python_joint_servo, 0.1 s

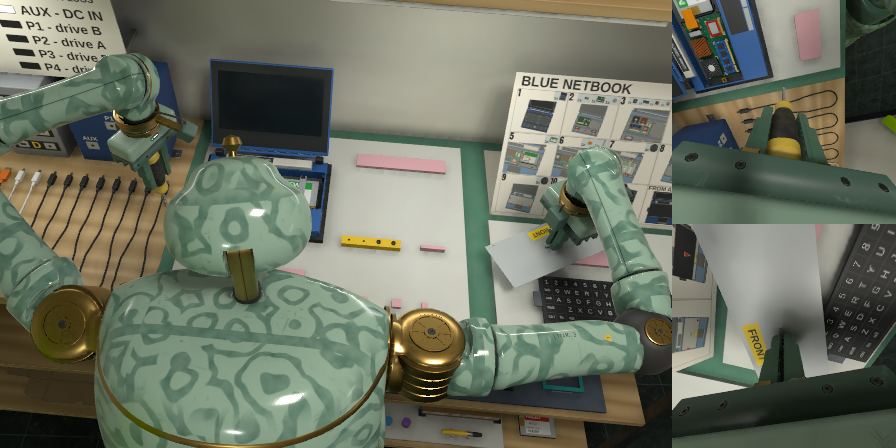R joints 95 86 -73 99 131 -120 114, 449 -520 915, 2 -1 -100, -87 -49 -1, 3. L joints 134 53 -89 119 163 -128 0, 417 221 1052, 1 0 -100, -90 43 -1, 29. Torso joints 205. Base. Camera -246 -124 1842, 60 3 -80, 8 -100 3
right.servo_j([1.664, 1.500, -1.268, 1.720, 2.282, -2.096, 1.990])
right.gripper.move(0.003)
left.servo_j([2.337, 0.927, -1.550, 2.083, 2.845, -2.230, -0.004])
left.gripper.move(0.029)
torso.move(0.205)
base.move(0.000, 0.000, 0.000)

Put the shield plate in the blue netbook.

right.servo_j([1.646, 1.517, -1.250, 1.954, 2.321, -2.095, 1.931])
right.gripper.move(0.000)
left.gripper.move(0.000)
